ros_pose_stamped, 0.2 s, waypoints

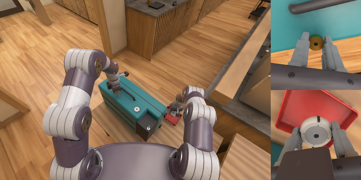R 487 -320 82, -1 0 -100, 0 -100 0, 55. L 489 127 368, 0 0 -100, -92 -40 0, 26. Base. Camera 18 -1 1040, 59 0 -80, 0 -100 0
right_pose: {position: {x: 0.4868, y: -0.3203, z: 0.0817}, orientation: {x: -1.000, y: 0.001, z: 0.003, w: 0.002}}
right_gripper: {position: 0.0554}
left_pose: {position: {x: 0.4895, y: 0.1267, z: 0.3681}, orientation: {x: -0.837, y: 0.547, z: 0.002, w: 0.000}}
left_gripper: {position: 0.0262}
base: {forward: 0.0000, left: 0.0000, turn_left: 0.000}

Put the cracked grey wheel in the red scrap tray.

right_pose: {position: {x: 0.4898, y: -0.3178, z: 0.0441}, orientation: {x: -1.000, y: 0.000, z: 0.000, w: 0.000}}
right_gripper: {position: 0.0455}
left_pose: {position: {x: 0.4894, y: 0.1275, z: 0.3682}, orientation: {x: -0.837, y: 0.547, z: 0.002, w: 0.001}}
left_gripper: {position: 0.0002}
base: {forward: 0.0000, left: -0.0001, turn_left: 0.000}
